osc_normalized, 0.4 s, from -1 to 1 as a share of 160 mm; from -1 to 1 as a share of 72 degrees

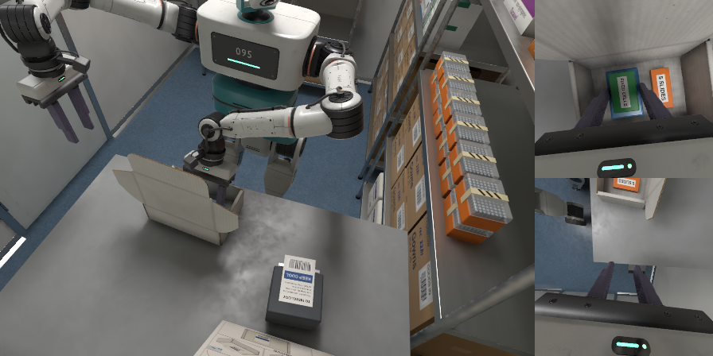R 517 -272 237, 0 0 -100, 100 2 0, 43. L 488 37 34, 34 0 -94, 1 -100 0, 66. Base. Camera 906 330 786, -62 -18 -77, -36 93 7

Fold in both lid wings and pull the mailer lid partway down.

[0.141, 0.437, 0.031, -0.001, 0.010, 0.000, 0.33, -0.039, 0.028, 0.542, 0.004, 0.004, -0.027, 0.01, 0.000, 0.000, 0.000]
